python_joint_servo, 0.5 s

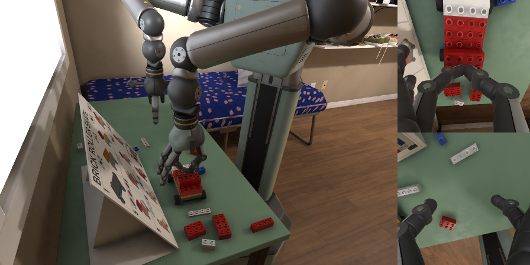R joints 112 53 -124 134 -69 -2 -58, 383 -251 134, 1 -1 -100, -71 -71 0, 75, tips 0 -47 145, 23 98 134, 0 46 146, -23 102 129. L joints 99 8 -115 86 -70 14 133, 525 30 107, -6 4 -100, -83 56 7, 0, tips 0 8 144, 23 -78 145, 0 -3 146, -23 -77 145. Torso joints 681. Base. Camera 928 355 530, -70 -51 -50, -62 79 5
right.servo_j([1.961, 0.921, -2.171, 2.335, -1.211, -0.036, -1.013])
right.gripper.move(0.075)
right.move_thumb(0.000, -0.047, 0.145)
right.move_index(0.023, 0.098, 0.134)
right.move_middle(0.000, 0.046, 0.146)
right.move_ring(-0.023, 0.102, 0.129)
left.servo_j([1.733, 0.144, -2.008, 1.493, -1.217, 0.240, 2.320])
left.gripper.move(0.000)
left.move_thumb(0.000, 0.008, 0.144)
left.move_index(0.023, -0.078, 0.145)
left.move_middle(0.000, -0.003, 0.146)
left.move_ring(-0.023, -0.077, 0.145)
torso.move(0.681)
base.move(0.000, 0.000, 0.000)

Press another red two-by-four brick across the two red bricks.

right.servo_j([1.960, 0.920, -2.171, 2.333, -1.210, -0.035, -1.015])
right.move_thumb(0.000, -0.048, 0.145)
right.move_index(0.023, 0.102, 0.129)
left.servo_j([1.703, 0.138, -2.020, 1.474, -1.199, 0.218, 2.311])
left.move_thumb(0.000, 0.008, 0.143)
left.move_index(0.023, -0.085, 0.142)
left.move_middle(0.000, -0.001, 0.145)
left.move_ring(-0.023, -0.085, 0.141)
